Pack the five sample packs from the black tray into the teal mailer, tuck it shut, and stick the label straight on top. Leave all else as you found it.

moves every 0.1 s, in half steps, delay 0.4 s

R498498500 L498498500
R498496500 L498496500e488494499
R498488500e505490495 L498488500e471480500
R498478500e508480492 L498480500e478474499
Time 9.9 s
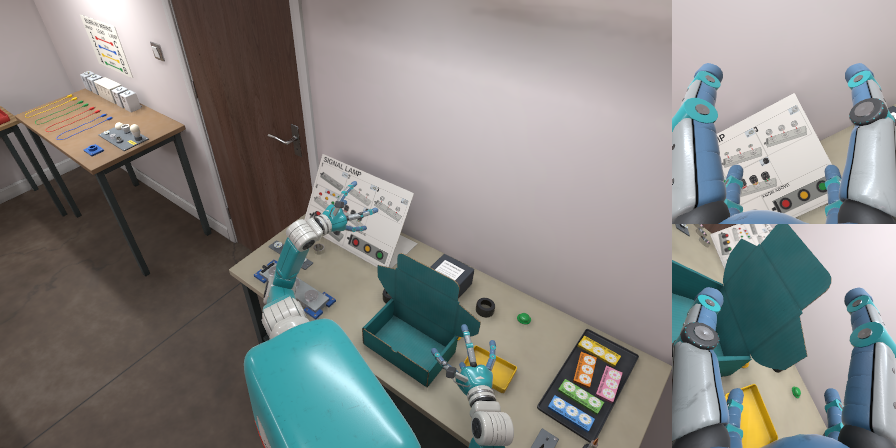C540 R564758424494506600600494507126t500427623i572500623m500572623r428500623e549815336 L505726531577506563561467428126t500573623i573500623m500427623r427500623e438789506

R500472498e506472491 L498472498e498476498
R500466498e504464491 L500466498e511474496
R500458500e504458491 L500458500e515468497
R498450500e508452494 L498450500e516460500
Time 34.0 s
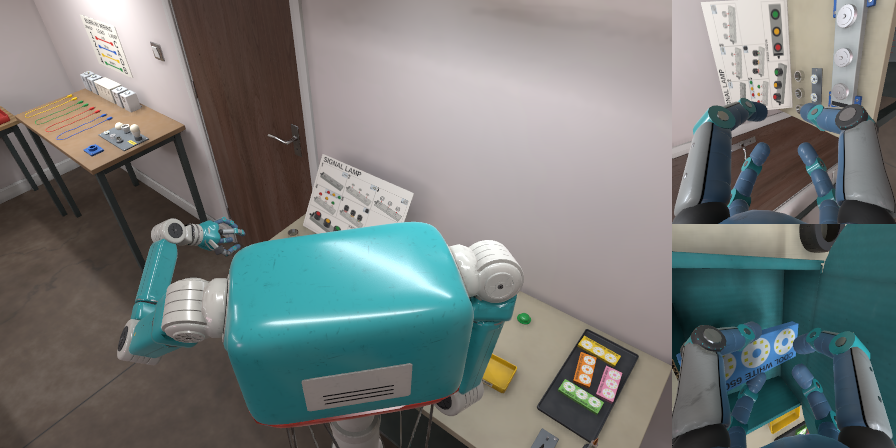C540 R530781471533587538593464501042t500465623i520500619m500520619r465500623e552745390 L412733512562558553515557419044t500529623i529500623m500471623r471500623e374725416

R508568508499500504500
R507556504499498504500
R504544501e512504511
R502534500e510504510
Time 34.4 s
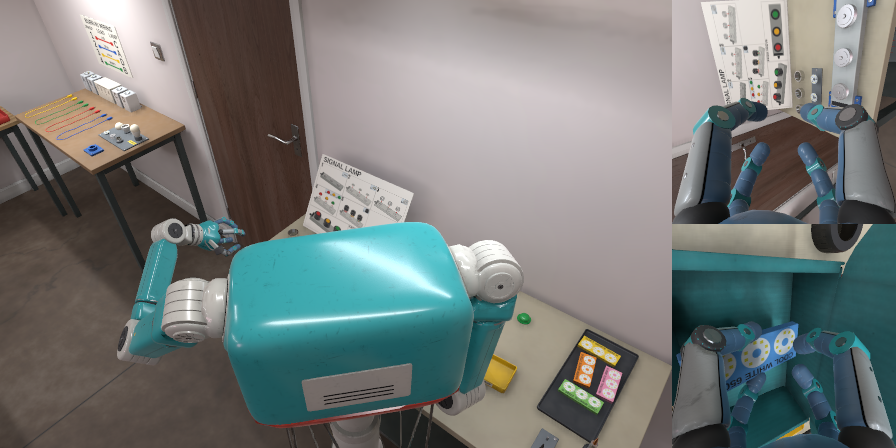C540 R531790472531587537594465502042t500465623i520500619m500520619r465500623e553746390 L412733512562558553515557419044t500529623i529500623m500471623r471500623e374725416

R500526500t500508498r512500497
R500514500t500503499r504500499
R502506498t500499500i501500500m500501500r499500500
Rt500497500i502500500m500502500r498500500
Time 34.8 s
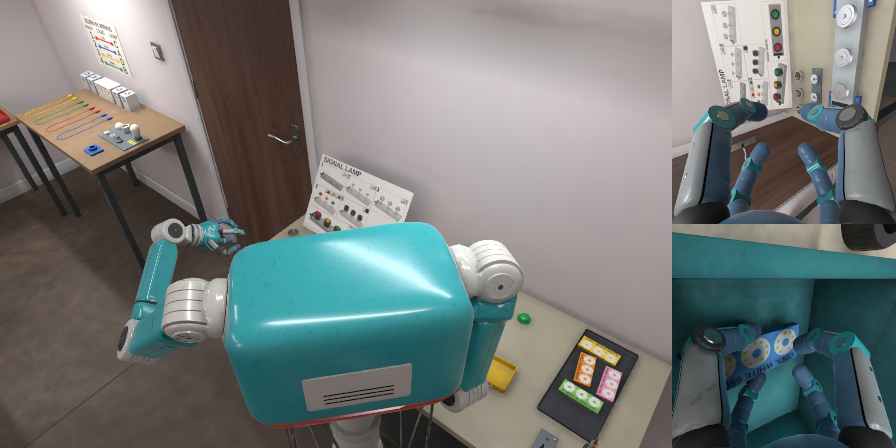C540 R532802473530588537594467503042t500465623i520500619m500520619r465500623e555746392 L412733512562558553515557419044t500529623i529500623m500471623r471500623e374725416

R502506498498502500500t500496501i504500501m500504501r497500501 L500498500
Rt500495501i504500501m500504501r497500501
Rt500495501i503500500m500503500r496500501
R501506496t500494501r496500501
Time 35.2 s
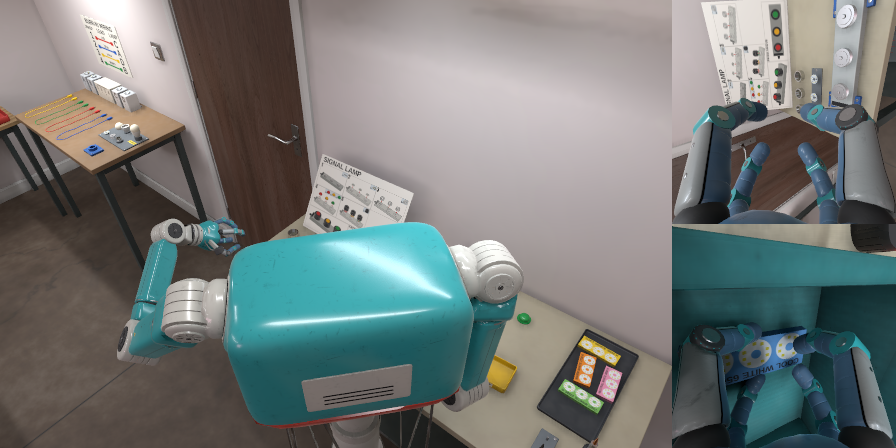C540 R532804473529588537595468503043t500465622i520500619m500520619r464500622e555747393 L412733511562558553515557420044t500529623i529500623m500471623r471500623e374725416

R500498500500500500500t500493501r495500501
Rt500493501r495500501
Rt500494501r495500501
Rt500494501
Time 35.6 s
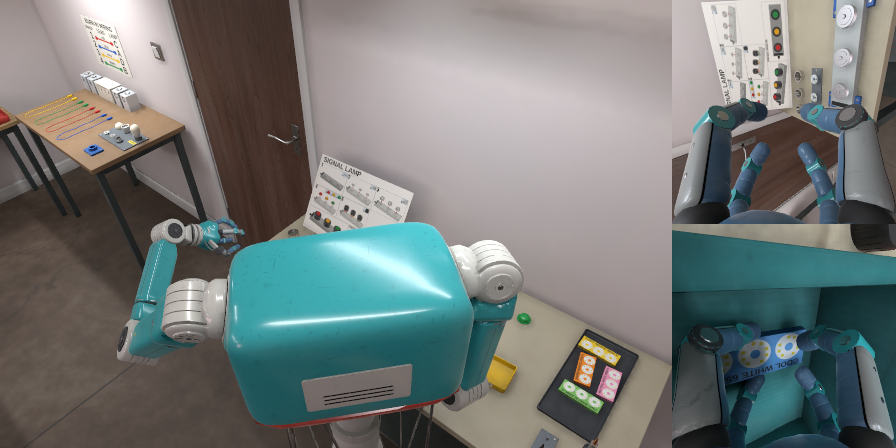C540 R532804473529589536595468503047t500464622i524500620m500524620r464500622e555747393 L412733511562558553515557420044t500529623i529500623m500471623r471500623e374725416

R500498500500500500500
Rr495500500
Rt500495501r496500500
hold
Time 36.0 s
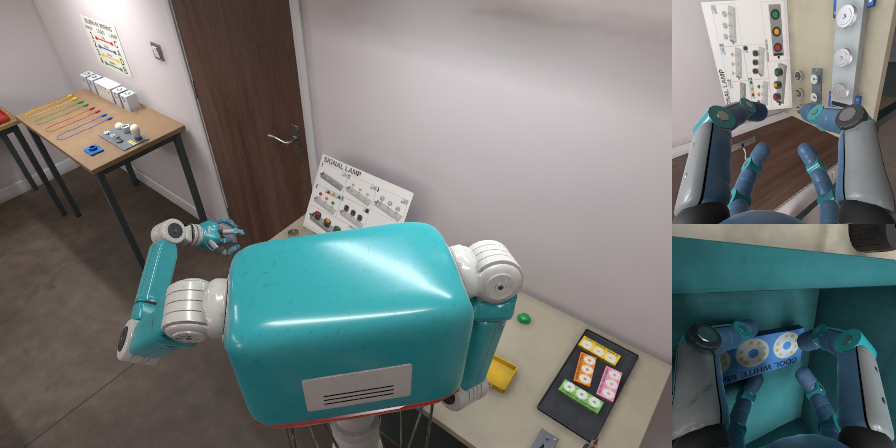C540 R532804474529589537595468503050t500461622i525500619m500525619r462500623e555747393 L412733512562558553515557419044t500529623i529500623m500471623r471500623e374725416

Ri501500500m500501500r496500500
Rt500494500i511500502m500511502r495500500
Ri512500503m500512503r496500500
R502492498498500498500t500491500i514500503m500514503r493500500
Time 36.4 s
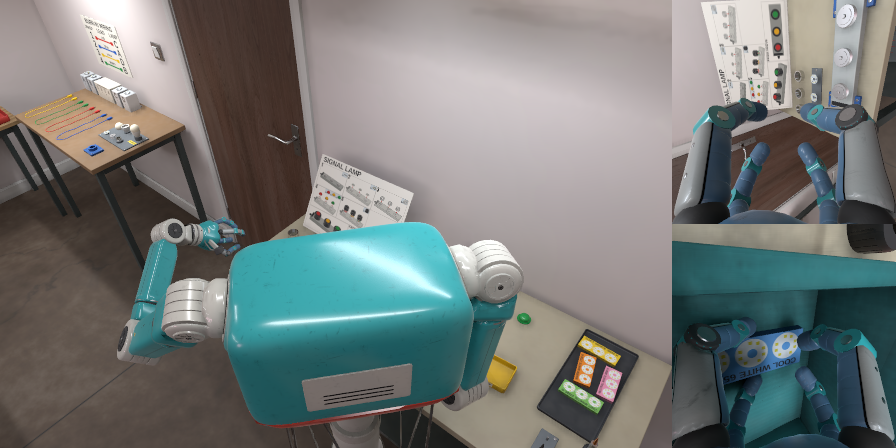C540 R532803474528589537595469503053t500459623i525500619m500525619r459500623e555747393 L412733512562558553515557420044t500529623i529500623m500471623r471500623e374725416

R504478499i508500502m500508502r494500501
R501450496501500496500i507500501m500507501r498500500
R492422488503500497500t500504500r503500500
R486404480505500497500t500507500r504500500e488494479
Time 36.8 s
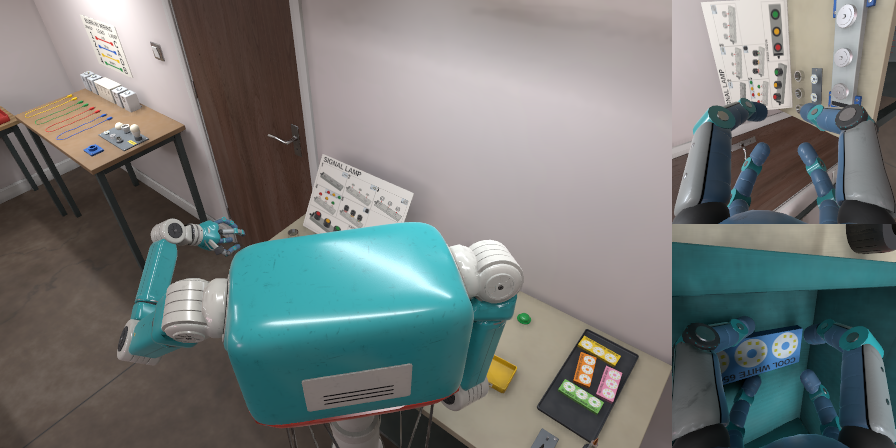C540 R532803474528589537595468503064t500457623i534500622m500534622r457500623e555747393 L412733512562558553515557419044t500529623i529500623m500471623r471500623e374725416

R485400474505500497500e488494479
R512420454505506497500r502500500e503490458
R552458424505514497500e532482423
R582486408507520495500e555472402
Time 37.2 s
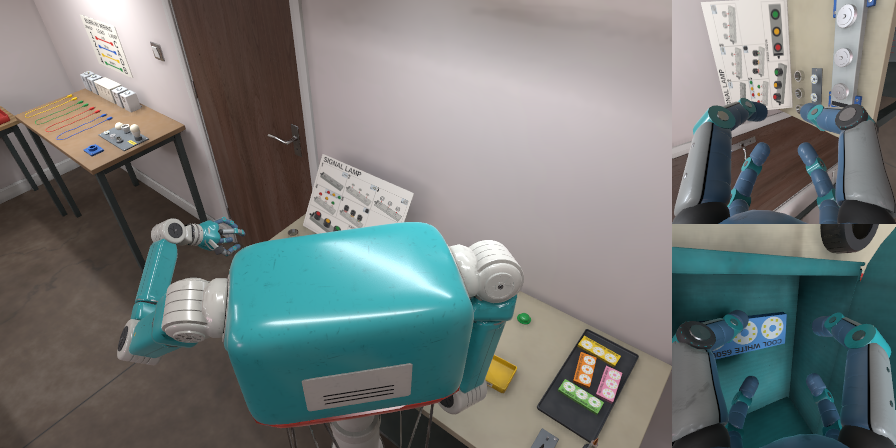C540 R531791472530588537594467503076t500452623i542500623m500542623r454500623e554746391 L412733512562558553515557419044t500529623i529500623m500471623r471500623e374725416

R594502408509520496500e566462398
R600510412509520496500e569452401
R603516416509520498500e570442409
R602518418509522498500e565434418
